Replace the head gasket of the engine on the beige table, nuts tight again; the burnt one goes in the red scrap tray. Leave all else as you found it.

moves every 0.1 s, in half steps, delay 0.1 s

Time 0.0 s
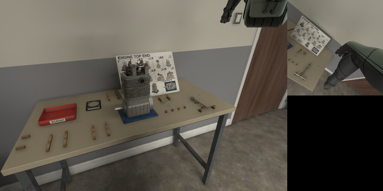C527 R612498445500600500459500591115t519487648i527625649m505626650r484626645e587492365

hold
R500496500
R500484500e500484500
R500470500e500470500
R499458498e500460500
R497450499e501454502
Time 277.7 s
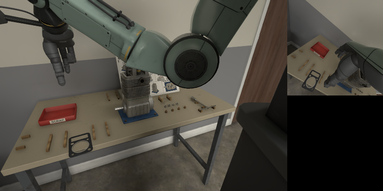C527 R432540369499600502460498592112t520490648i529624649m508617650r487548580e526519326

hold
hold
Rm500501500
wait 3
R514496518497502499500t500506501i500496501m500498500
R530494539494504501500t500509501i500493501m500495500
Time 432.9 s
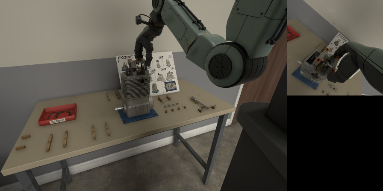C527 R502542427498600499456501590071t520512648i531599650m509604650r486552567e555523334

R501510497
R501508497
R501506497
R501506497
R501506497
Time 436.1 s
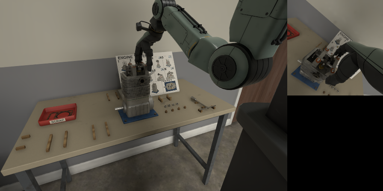C527 R502547427498600499456500590096t520500649i530614650m508616650r486550573e556524331

Rm500498500
Ri500499500m500497500
R501492497r500500501
R501482497499500498500
R501470497
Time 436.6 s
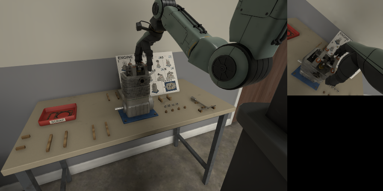C527 R502547427498600499456500590097t520498648i530614650m508615650r486548579e556524331

R499462498
R500450500
R501440502
R500458500498500501500
hold
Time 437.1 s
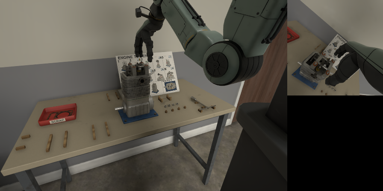C527 R502535426499600499456500590097t520498648i530614650m508614650r486548580e553522336

hold
R500500500
hold
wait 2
R500492500e500492500
R500482500e500480500
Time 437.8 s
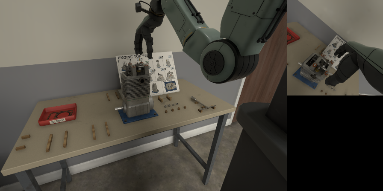C527 R502533426499600498456501590097t520498648i530614650m508614650r486548580e553522338

R500478500e500478500
R500486500e500486500
hold
hold
hold
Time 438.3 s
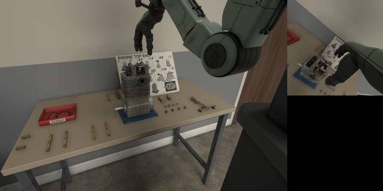C527 R502529426499600498456501590097t520498648i530614650m508614650r486548580e552518338

Ri500501500m500497500
Rt500497500i497504500m499476494
Rt500493500i493508500m498453476
Rt500490499i492508499m499449454
Rt500492499i493506499m501465453
Ri496503499
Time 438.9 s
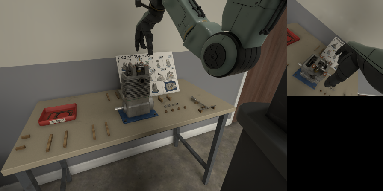C527 R502529426499600498456501590087t520493648i525621650m506576635r486548580e552518338

hold
Rm500499493
Rt500501500m500500494
R507510510t500504501i500496501
R514524527501498497500t500507501i500493501
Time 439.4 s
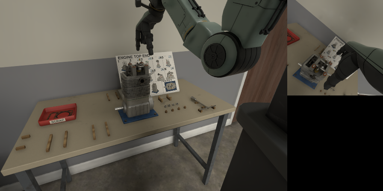C527 R502529426499600498456501590083t520487647i520625648m507553592r486548580e552518338

R526542545t500509501i500491501
R537556560502498495500t499511500i499490500
R545562563502498495500t499511500i499490500
R551564561503498497500t500511500i500490500
R552568554503498497500t500510499i500490498
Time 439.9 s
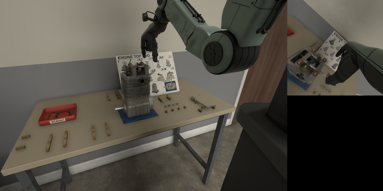C527 R510541439502600498455502589061t519501649i519611650m508553590r486548580e554518341

R552572545503498497500t500510495i500489493
R547576532504496498500t501511487i501490487
R538584516502492499500t502511482i502491484
R528592499501488502500t502508485i502491488
R523596488501486502500t502507492i502491494
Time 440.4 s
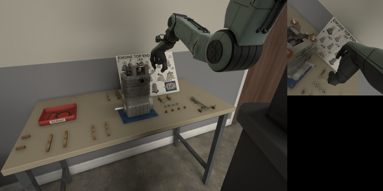C527 R523563450504600499451503587034t521520637i521592636m508553590r486548580e557517343

R523598477501488502500t501508497i502490498
R523598473502490504500t500510500i501495500
R526596469502492504500t500507500i501495500
R526594465502494504500t500501500i500497500
R523578468t500499500
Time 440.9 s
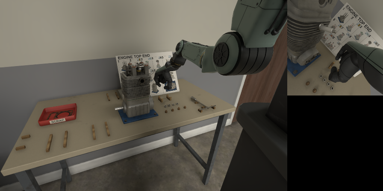C527 R529589444502600499441502581016t522532629i523581631m508553590r486548580e560519339

R519556474503498501500t500501500
R511532484t500499500i500499500
R504512494t501503498i501495498m500500498r500500498
Rt500502500i500499500m501500500r501500500
Rt500503499i500498499
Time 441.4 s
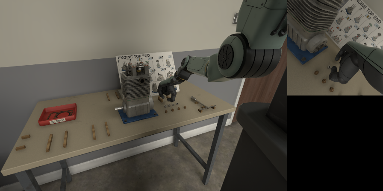C527 R534603438500600500440500580014t522532628i524577630m508553589r486548579e561519336

R500500500t499501501i499502501m500500501r500500501
hold
hold
hold
R500512500
R500526500
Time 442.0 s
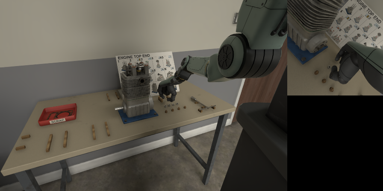C527 R534603439500600500440500580011t522535629i523578630m508552589r487548580e561519336

R502536499
R502542499500502500500
R502540499
R500530500
R501520497
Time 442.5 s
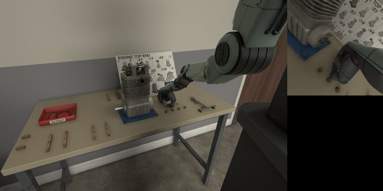C527 R534613438500600500441500580011t522535629i523578630m508552589r487548580e561518340

R501514497
Rt501498500
hold
hold
Rt501496502
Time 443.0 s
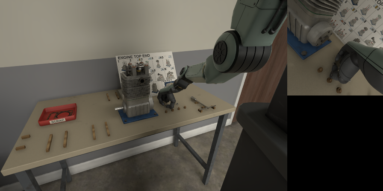C527 R534615439501600500441501580009t522537627i523578630m508552589r487548580e561518342

Rt501498502i500498500
Rt501502501i501495500
hold
Rt500503500i500495500
Ri500495500
Ri500495500
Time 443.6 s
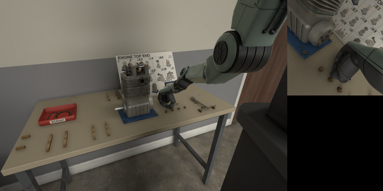C527 R534616439501600500441501580003t522540628i524572631m508552589r487548580e561518342

Rt500502500i500495500
Rt500499499i500499499
Rt501502498i501498498m500500497r500500497
Rt501503498i501497498m500500496r500500496
Rt501504499i501496498
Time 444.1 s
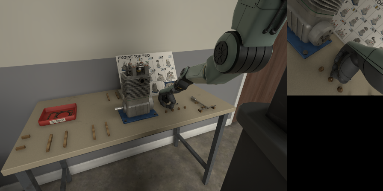C527 R534616438500600500441500580001t522541627i525569630m508553588r487548578e561518341

Rm500500496r500500496
Ri500496499m500500496
R500494500m500500496r500500497
R498486501m500500496r500501497
R496470506501498502500
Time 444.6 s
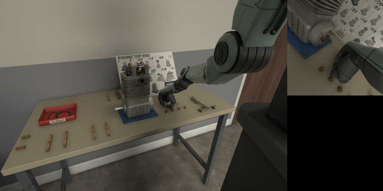C527 R534615438500600500441500580000t522541628i524569631m508553581r487548573e561518341

R494456511501496502500m500500496r500501497
R485436522501492502500
R477418532500488504500m500501497r500501497
R475404537500486504500
R474398535501484502500
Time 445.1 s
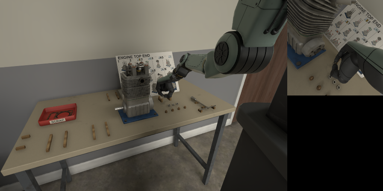C527 R531600443498600501436498577001t522541628i524569631m508553577r487550569e561518341

R475392528501484502500r500502499
R477388521501482502500
R480388515503482501500
R482386510502482499500
R485388500499482498500
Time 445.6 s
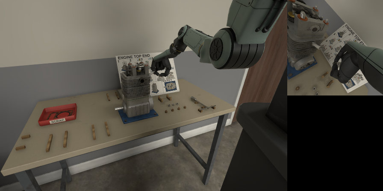C527 R524567450497600504424495564001t522541628i524569631m508554576r486552567e560517346

R487388495501482497500
R486398482500478496500
R481412467500474496500
R466448447498464495500
R450482430494452496500
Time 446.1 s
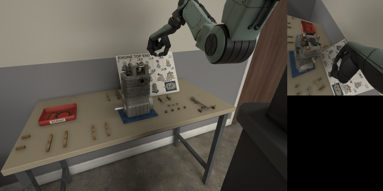C527 R519540445500600505411497546001t522541628i524569631m508554576r486552567e559515352

R442504418492444497500
R440514413493440499500
R452514425494448501500
R469510444495462502500
R485504470496480502500
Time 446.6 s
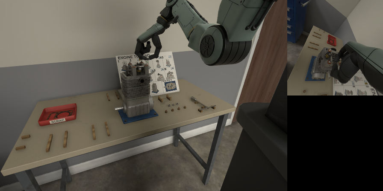C527 R506541425501600502400501502001t522541628i524569631m508554576r486552567e555515351

hold
hold
R500502500498500501500
hold
hold
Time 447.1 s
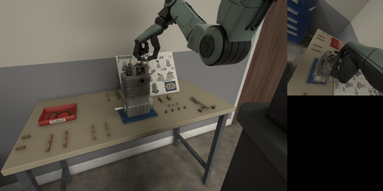C527 R504542421500600500400500493001t522541628i524569631m508554576r486552567e554515350

R500504500
R500508500
R500510500
R498510501
R498508501
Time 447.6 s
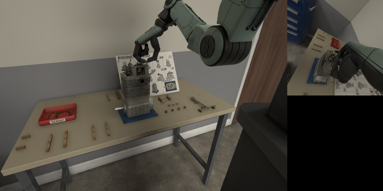C527 R504544421500600500400500493001t522541628i524569631m508554576r486552567e554515350

hold
R501502497
R501504497
R501504502
R502504504
